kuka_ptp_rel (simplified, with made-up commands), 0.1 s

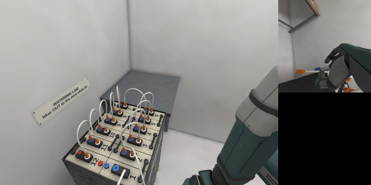R joints -83 50 132 -57 -23, 114 475 897, 27 31 -91, -21 94 26, 16, tips 18 26 107, 17 69 108, 6 44 74. Torso joints 744. Base. Camera -50 584 1479, 83 -13 -54, -16 -99 -1

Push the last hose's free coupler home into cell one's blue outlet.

PTP_REL {A1 -0.59, A2 2.81, A3 -2.09, A4 -0.93, A5 -3.82}
GRIP(15.5)
